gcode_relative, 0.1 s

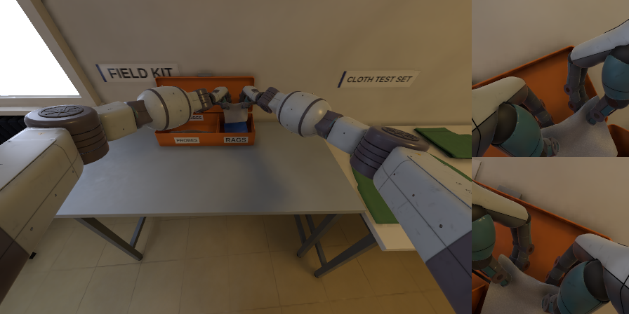R 1068 -38 983, 45 30 -84, 84 18 52, 0, tips 22 50 152, 31 70 153, 6 70 154. L 1064 45 980, 44 -29 -85, -85 17 -50, 1, tips 22 -49 152, 29 -71 153, 5 -70 154. Base. Head 0 45. Camera 196 0 1447, 71 0 -71, 0 -100 0

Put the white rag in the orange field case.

T1 G91 G1 X-0.7 Y0.0 Z-2.5 A0.1 B0.3 C0.0 S0.0
T2 G91 G1 X-0.9 Y-0.1 Z-2.5 A-0.1 B0.3 C-0.1 S0.0
